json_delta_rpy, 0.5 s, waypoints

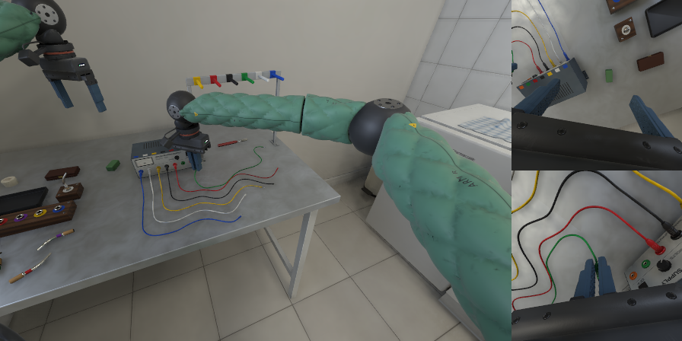R 665 380 50, 2 -2 -100, 8 100 -2, 7. L 593 662 260, 0 0 -100, 0 100 0, 110. Camera 145 32 465, 78 21 -59, 26 -97 0

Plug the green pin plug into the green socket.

{"right": {"position": {"x": -18.9, "y": 24.5, "z": -1.5}, "rotation": {"roll": 0.5, "pitch": 8.2, "yaw": 29.9}, "grip": 0.00}, "left": {"position": {"x": 0.1, "y": 0.0, "z": -0.1}, "rotation": {"roll": 0.0, "pitch": -0.1, "yaw": 0.0}}}
